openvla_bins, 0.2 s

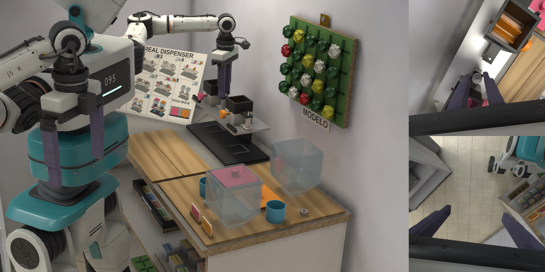R -254 60 1160, -2 92 40, 43 -36 83, 128. L 72 -160 2132, -2 92 40, -46 35 -82, 32. Base. Camera 908, 2 -92 -40

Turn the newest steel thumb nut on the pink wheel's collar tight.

128 128 128 128 128 128 255 128 128 128 128 128 128 0 128 128 128
